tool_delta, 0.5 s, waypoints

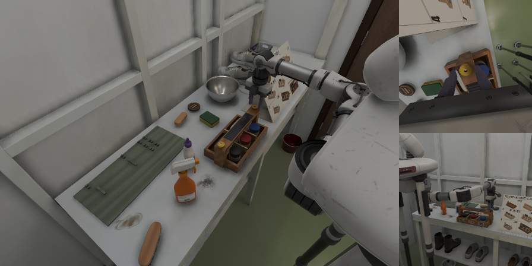R 251 645 844, 1 100 1, 71 0 -70, 42. Base. Camera 795, -2 70 71, 100 3 0

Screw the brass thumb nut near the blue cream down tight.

R497546430500500500500 B500500500
